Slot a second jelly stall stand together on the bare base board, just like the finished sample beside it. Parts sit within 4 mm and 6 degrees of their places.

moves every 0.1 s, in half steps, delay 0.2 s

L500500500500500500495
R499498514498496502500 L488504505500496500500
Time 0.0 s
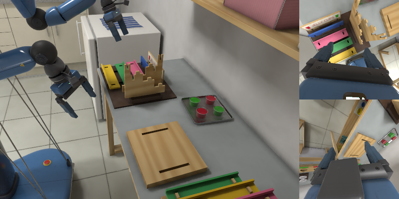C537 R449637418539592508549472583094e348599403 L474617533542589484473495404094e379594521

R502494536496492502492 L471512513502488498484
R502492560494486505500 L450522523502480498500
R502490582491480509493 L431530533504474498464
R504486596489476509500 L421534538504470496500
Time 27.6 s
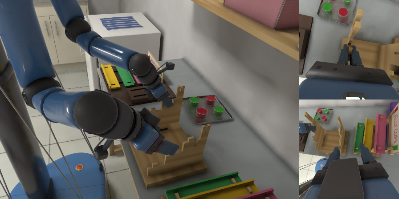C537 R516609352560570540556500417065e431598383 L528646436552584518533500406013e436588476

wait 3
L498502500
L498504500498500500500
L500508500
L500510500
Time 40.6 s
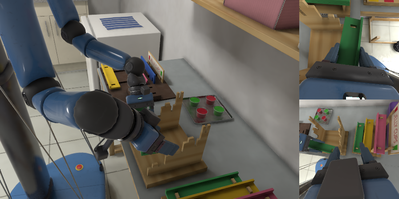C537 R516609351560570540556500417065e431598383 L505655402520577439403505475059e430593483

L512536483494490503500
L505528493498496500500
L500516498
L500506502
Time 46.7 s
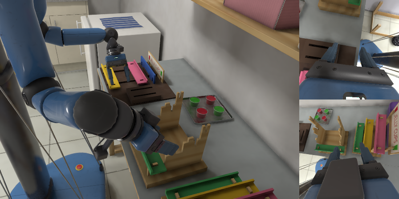C537 R516609351560569540556500417065e431598383 L474656493525577441406504466069e387599498

L468514602500500502500
L464512600500502504500
L462510598
L460510597
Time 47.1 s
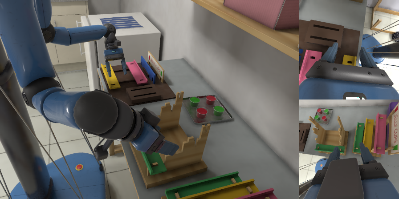C537 R516609351560570540556500417065e432598383 L467659515523577441406503467069e395600499

L459514591500500504500
L462516580
L468520564500502502500
L476524545500502502500
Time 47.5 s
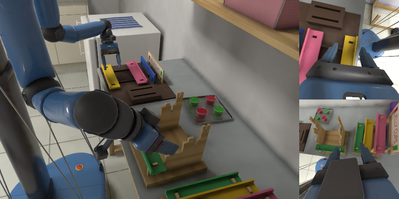C537 R516609352560570540556500417065e431598383 L458662535522578441406501467069e402600506

L488520523
L497514508
L500508502
hold
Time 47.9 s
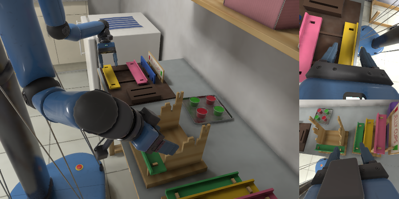C537 R516609352560570540556500417065e432598383 L454666543520577440405500468069e404600511

L500500500
hold
hold
L502512496
L505526489
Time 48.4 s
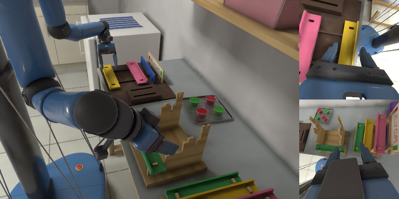C537 R516609352560570540556500417065e431598383 L454667543520578440405500468069e404600511

L507534487
L507538485
L505540485
L503536488
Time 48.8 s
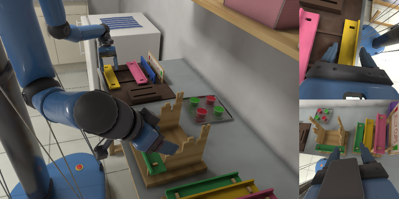C537 R516609351560570540556500417065e431598383 L455673541520578440405500468069e405600512

L503528492
L501520494
L500510496
hold
